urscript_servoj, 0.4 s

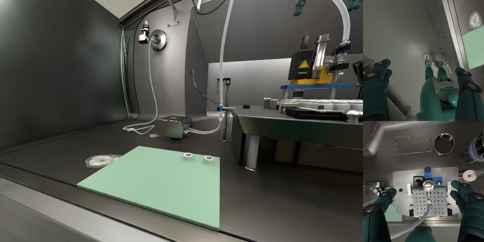R joints 44 144 -35 62 -57 103 -66, 171 -680 1354, 19 -23 -95, -89 -45 -6, 112, tips 0 -65 146, 12 64 147, -12 64 147. L joints 115 65 -60 94 -62 115 -26, 397 189 1249, 0 0 -100, 0 -100 0, 126, tips 0 75 145, 12 -74 147, -12 -74 147. Torso joints 482. Base. Head -45 12. Camera 174 -66 1091, 69 -69 -21, -71 -71 0
servoj([0.7750, 2.5136, -0.6139, 1.0782, -0.9913, 1.8058, -1.1442]) # right
rq_move(28) # right
set_thumb([0.000, -0.065, 0.146]) # right
set_index([0.012, 0.064, 0.147]) # right
set_middle([-0.012, 0.064, 0.147]) # right
servoj([2.0024, 1.1392, -1.0452, 1.6473, -1.0799, 2.0146, -0.4538]) # left
rq_move(0) # left
set_thumb([0.000, 0.075, 0.145]) # left
set_index([0.012, -0.074, 0.147]) # left
set_middle([-0.012, -0.074, 0.147]) # left
set_torso([0.482])
set_base([0.000, 0.000, 0.0000])
set_head([-0.7851, 0.2077])

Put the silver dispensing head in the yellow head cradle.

halt
